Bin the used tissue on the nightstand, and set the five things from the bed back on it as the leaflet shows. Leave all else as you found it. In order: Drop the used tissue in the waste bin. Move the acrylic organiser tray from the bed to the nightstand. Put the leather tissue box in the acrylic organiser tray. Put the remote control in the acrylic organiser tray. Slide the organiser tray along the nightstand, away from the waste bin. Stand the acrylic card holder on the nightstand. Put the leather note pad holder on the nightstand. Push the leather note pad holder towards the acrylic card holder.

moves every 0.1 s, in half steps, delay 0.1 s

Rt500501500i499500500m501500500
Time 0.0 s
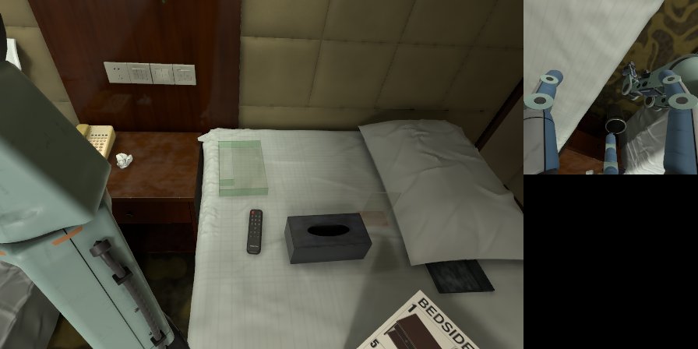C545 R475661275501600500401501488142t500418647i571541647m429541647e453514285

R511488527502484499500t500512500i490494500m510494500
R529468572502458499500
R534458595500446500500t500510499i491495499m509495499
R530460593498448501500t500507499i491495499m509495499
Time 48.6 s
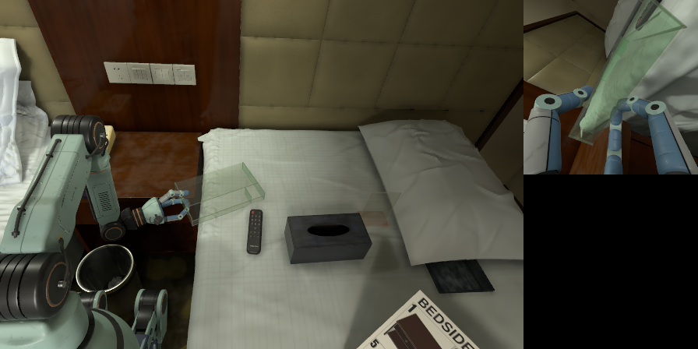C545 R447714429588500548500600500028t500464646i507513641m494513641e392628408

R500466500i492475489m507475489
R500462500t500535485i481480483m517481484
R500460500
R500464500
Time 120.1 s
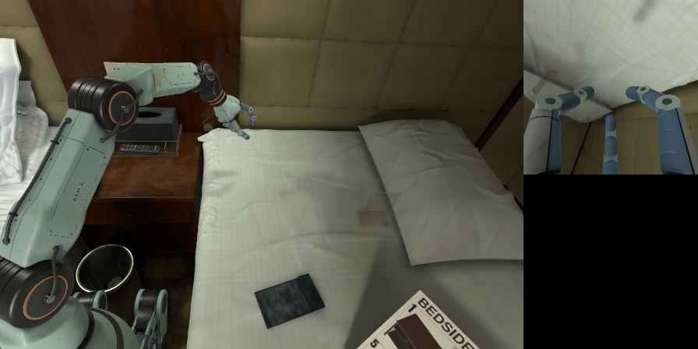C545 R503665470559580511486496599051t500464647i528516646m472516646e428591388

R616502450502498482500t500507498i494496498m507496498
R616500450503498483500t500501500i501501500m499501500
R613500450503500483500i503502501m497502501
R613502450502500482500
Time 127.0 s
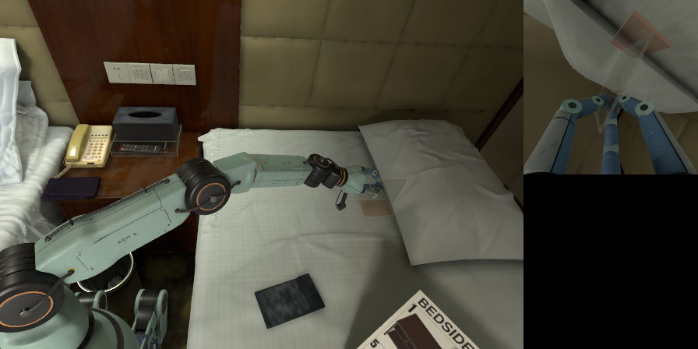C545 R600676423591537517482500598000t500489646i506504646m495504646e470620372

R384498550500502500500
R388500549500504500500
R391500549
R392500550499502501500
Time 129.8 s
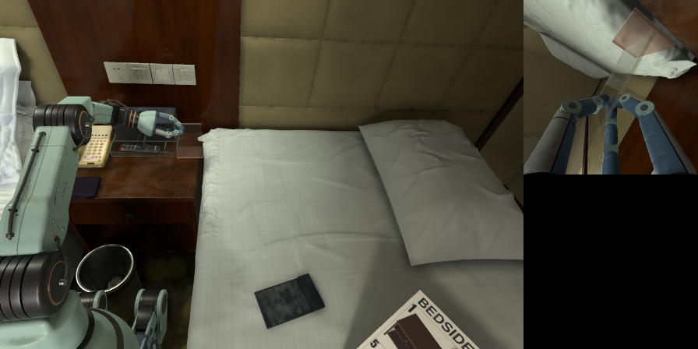C545 R432688490593534513486501599000t500489646i506504646m495504646e385627407

R496562527
R500550520
R501538510
R501522504
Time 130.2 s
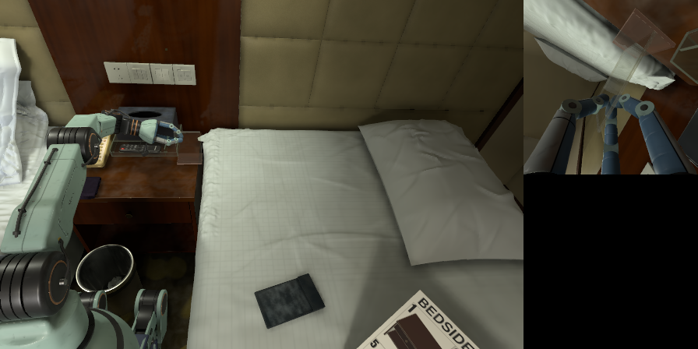C545 R431700495593534513486501599000t500489646i506504646m495504646e385643409

Rt500519489i477486482m523486481
Rt500508496i490494494m511494494
Rt500499500i501500500m499500500
Rt500497500i502501500m498501500
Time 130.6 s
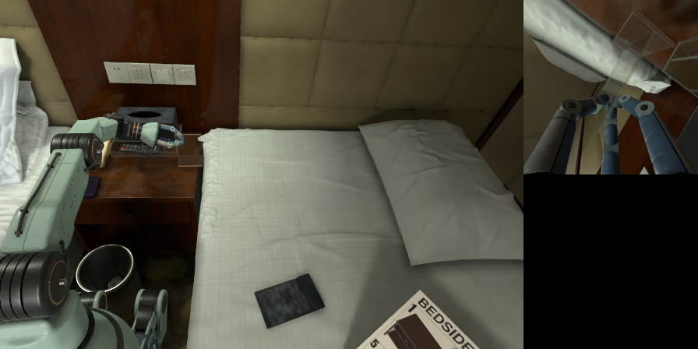C545 R431702495593534513485501599001t500488647i506504646m495504647e385644409

Rt500496499i504502499m496502499
Rt500487500i512507500m486508500
Rt500483499i515508500m484509500
Rt500490500
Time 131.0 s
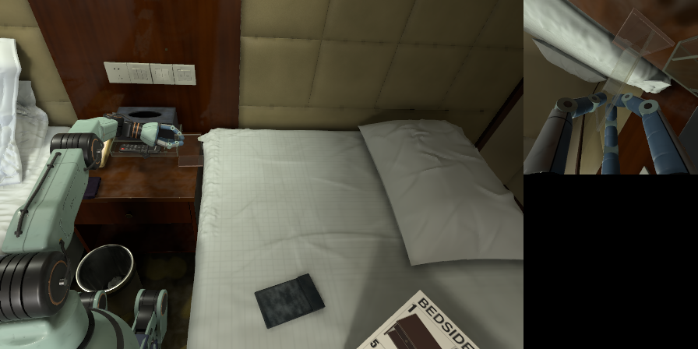C545 R431702495593534513485501599019t500479647i514509646m487508646e385644409

Rt500498500
hold
hold
Rm499500500
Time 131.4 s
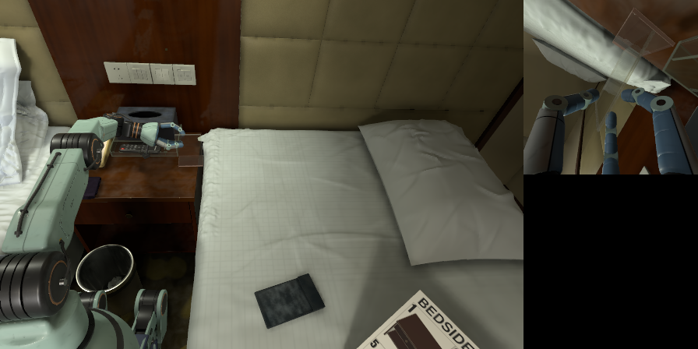C545 R431702495593534513485501599038t500473646i523514646m477514646e385644409

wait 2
R470492498
R442482493
R432478491
R442482487500500503500t500505500i497498500m504498500
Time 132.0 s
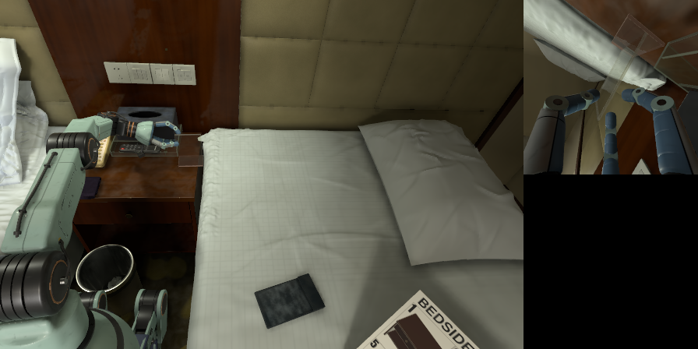C545 R423699494593534514485501599038t500473646i523514646m477514646e380642408

R468490470501498516500
R493496450503496528500t500505500i497498500m504497500
R516504439503496537500t500503500i497498500m504497500
R527510439501498547500t500502499i497498499m503498499
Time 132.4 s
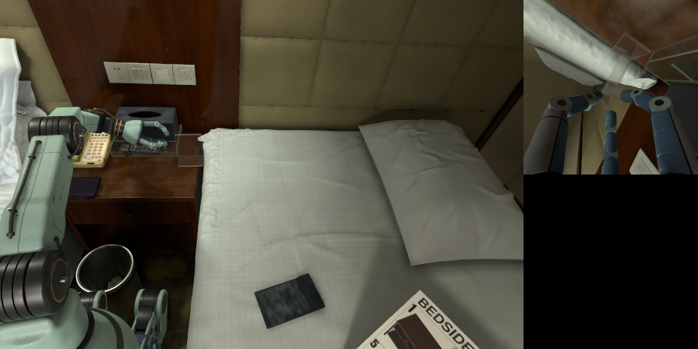C545 R417698487587546517483497598029t500479646i520512646m480511646e381618404

R541516451500498562500t500509496i488493495m512493494
R555520471497498574500t500503499i497498499m504498499
R564524491500494576500t500507497i492495496m509495496
R566528507508492571500t500496502i504502503m495503503
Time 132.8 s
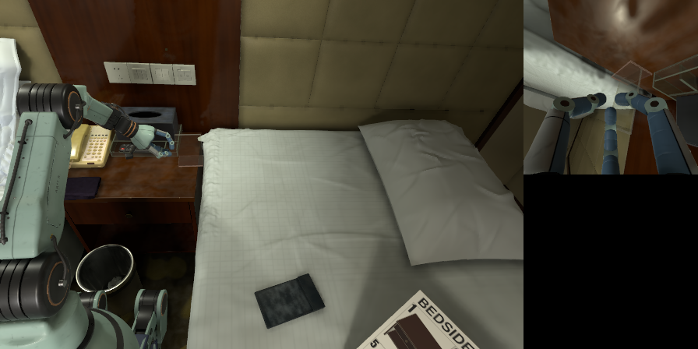C545 R426703478556581518484489598014t500484644i513507644m488507644e397597397

R566530516510494561500t500495502i504503503m494503503
R562536523505496551500
R545544526504496547500t500498501i503502501
R525552526505494545500
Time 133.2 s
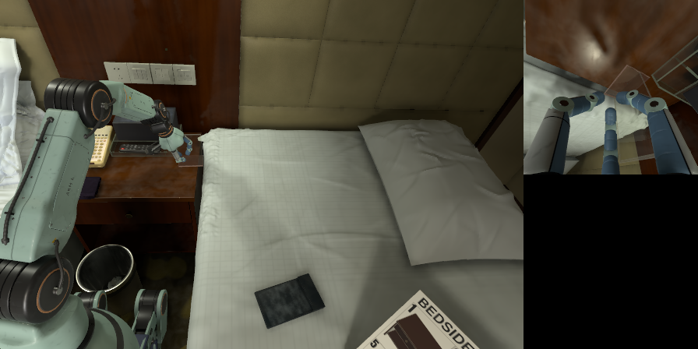C545 R439710482517595525488477597022t500480646i516510646m483509646e413601398

R511540517505494534500
R503518509501496516500
hold
hold
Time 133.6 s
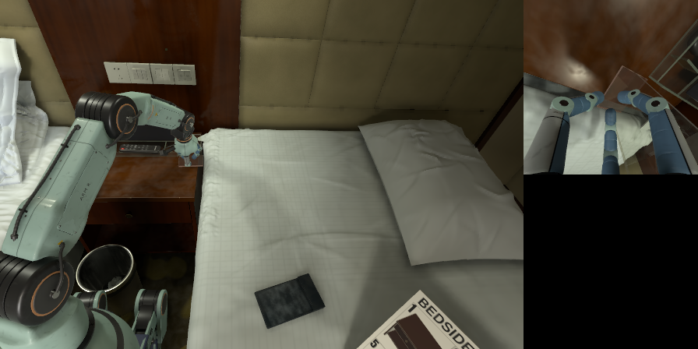C545 R440716486498596527490472596024t500480646i517510646m483510647e419607400

R500504500
R500514500
R500524500501500501500
R500530500
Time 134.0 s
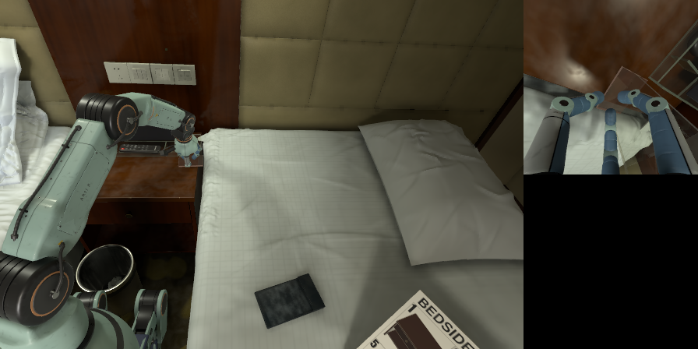C545 R440718486497596527490472596024t500480646i517510646m483510647e419609400

R501528504
R498516527503500500500
R495504547503502500500
R495500558504502501500
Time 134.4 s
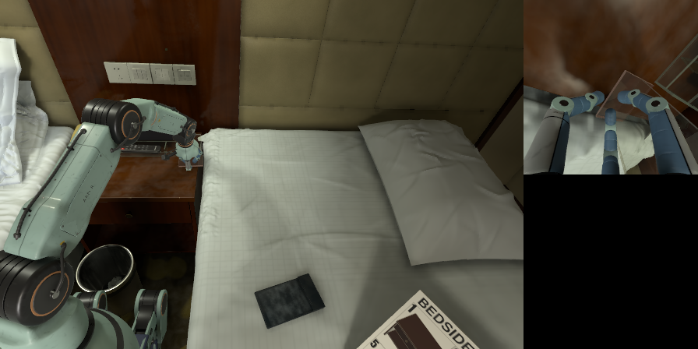C545 R440723489497596529490471595024t500480646i518510646m483510647e420616403

R495500561506502500500
R495500561506502500500
R494500559508502500500
R495500558511502500500
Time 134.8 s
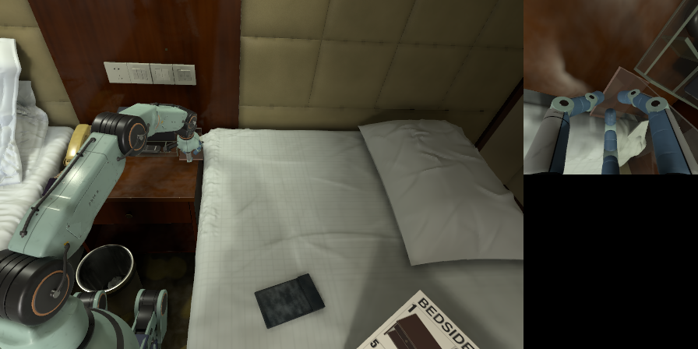C545 R439723503497595532492468594024t500480646i518510646m483509647e420630406

R495498558517500500500
R495498558527500502500
R495498558534502503500
R494498559538502504500
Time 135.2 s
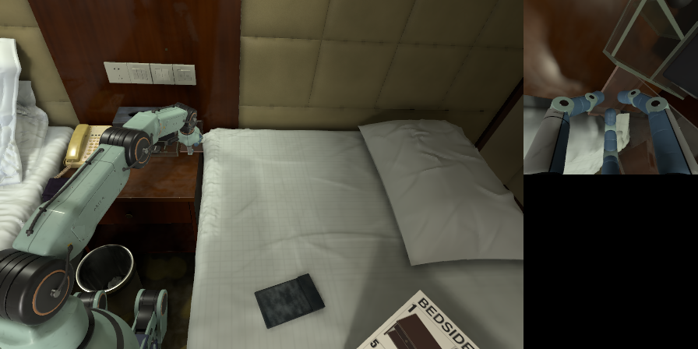C545 R438722516496589546493454588024t500480646i518510646m483509647e420638407

R494498559540500503500
R495498558540502503500
R497500554540502503500
R498500533525502500500
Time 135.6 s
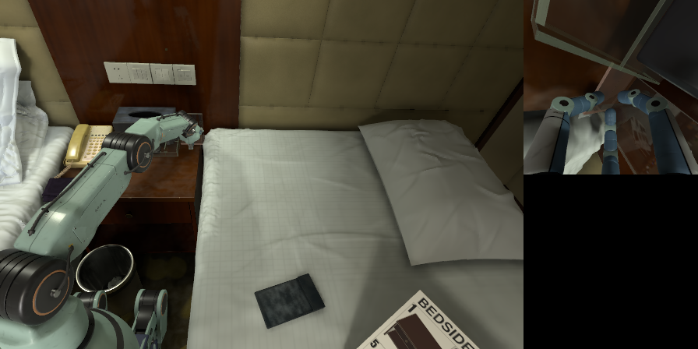C545 R437721529495572569495431572024t500480646i518510646m483509647e420644407

hold
hold
R501500501
hold
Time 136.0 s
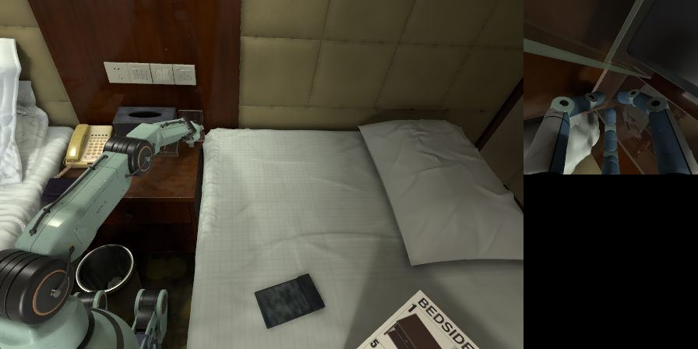C545 R437721532496567574496425567024t500480646i518510646m483509647e419645407

hold
R501480490500500503500
R509456477497504506500t500493500i505503500m494504500
R538438462493518521500t500481500i516509500m484510500
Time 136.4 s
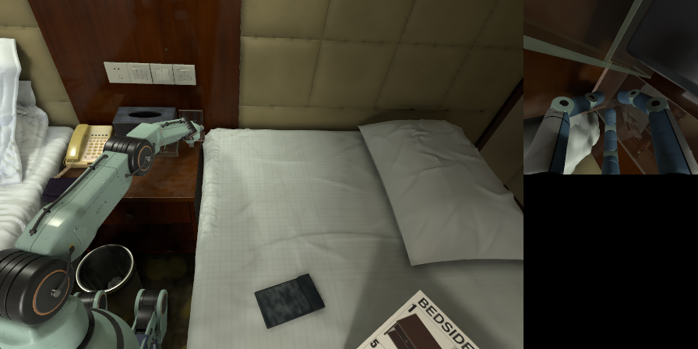C545 R437718531495567574497425567024t500480646i518510646m483510647e420637407

R570436448487534538500t500475500i522513500m478513500
R587436440483544545500t500481500
R592436437481548547500i510506500
R592438437481550547500
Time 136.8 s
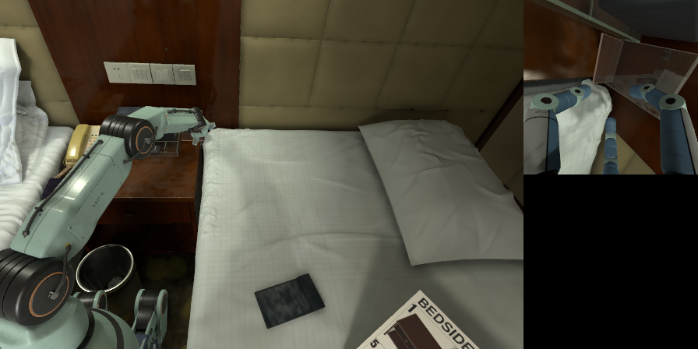C545 R452704519495572569535436569072t500455646i538522647m462522647e428620402

R592440437481552547500
R590444434481552544500
R587448431481552541500
R587452426481554541500
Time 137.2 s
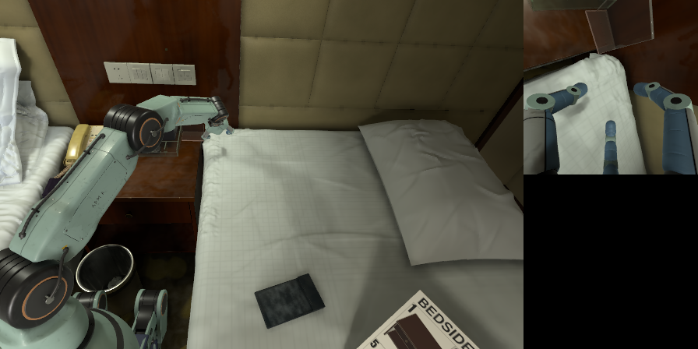C545 R472691505494579562577464553076t500454646i540523647m460523647e436610395

R585458421481556541500
R580466418481556538500
R577472416481558535500
R574478410481558535500
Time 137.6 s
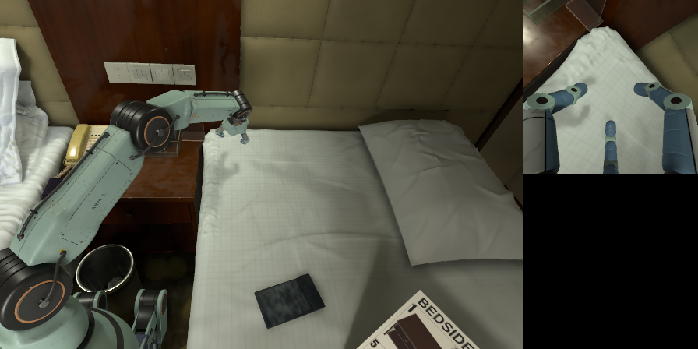C545 R490683487494585553598497517076t500454646i540523647m460523647e444603387

R573482406480558534500
R570488400481560532500
R569494396481562530500
R567496394480562528500
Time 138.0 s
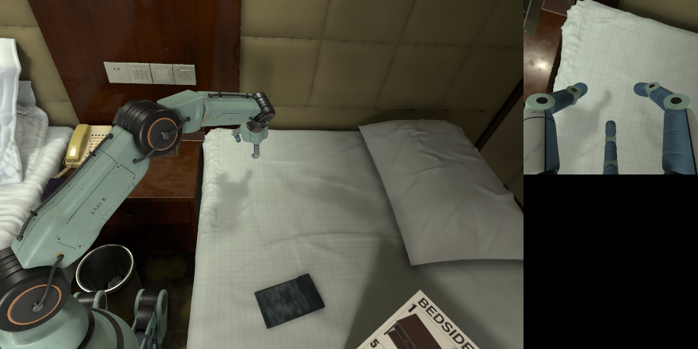C545 R506680465493589544594521472076t500454646i540523647m460523647e450598379

R566498393480562528500
R566500393480562525500
R566500393479564524500
R564500392480566522500
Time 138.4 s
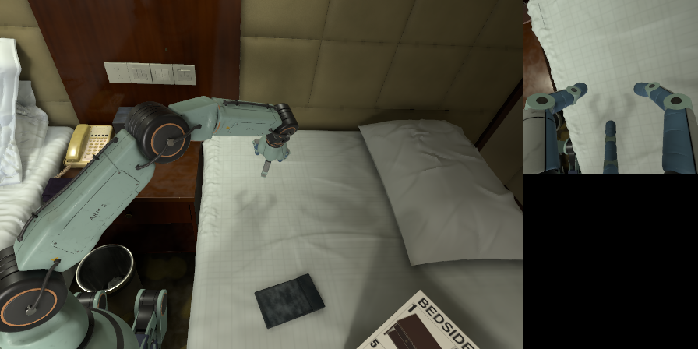C545 R521679441493594534564531429076t500454646i540523647m460523647e457596372

R569502384479570521500
R566504382477572520500
R560508382479572518500
R553510383479570515500
